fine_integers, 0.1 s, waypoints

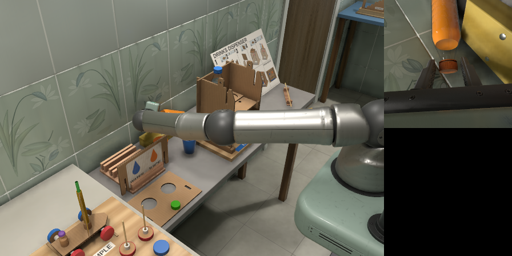R 827 6 96, 52 -72 -46, -11 48 -87, 42. Base. Camera -73 820 881, 53 -62 -58, -76 -65 0
82689,572,9599,-5091,23264,-13215,4226,0,0,0

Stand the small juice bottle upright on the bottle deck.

82674,657,9616,-5195,23219,-13171,226,0,-26,0
